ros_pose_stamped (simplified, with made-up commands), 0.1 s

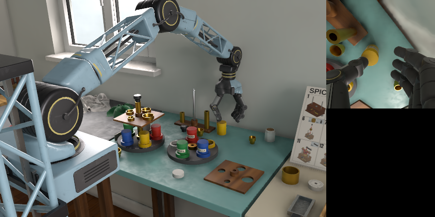R 937 -36 86, -1 1 -100, 71 -70 -1, 53, tips 0 -40 177, 30 37 178, 0 37 178, -30 36 178. Camera -401 -733 713, 73 58 -36, 61 -79 -5
pose: {position: {x: 0.9367, y: -0.0362, z: 0.0859}, orientation: {x: -0.922, y: -0.387, z: 0.003, w: 0.005}}
gripper: {position: 0.0532}
thumb: {thumb_x: 0.0000, thumb_y: -0.0396, thumb_z: 0.1772}
index: {index_x: 0.0303, index_y: 0.0367, index_z: 0.1780}
middle: {middle_x: 0.0000, middle_y: 0.0369, middle_z: 0.1783}
ring: {ring_x: -0.0303, ring_y: 0.0363, ring_z: 0.1782}

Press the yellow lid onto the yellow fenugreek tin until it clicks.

pose: {position: {x: 0.9205, y: -0.0198, z: 0.0837}, orientation: {x: -0.922, y: -0.387, z: 0.001, w: 0.000}}
gripper: {position: 0.0535}
thumb: {thumb_x: 0.0000, thumb_y: -0.0395, thumb_z: 0.1767}
index: {index_x: 0.0303, index_y: 0.0368, index_z: 0.1780}
middle: {middle_x: 0.0000, middle_y: 0.0366, middle_z: 0.1783}
ring: {ring_x: -0.0303, ring_y: 0.0362, ring_z: 0.1782}
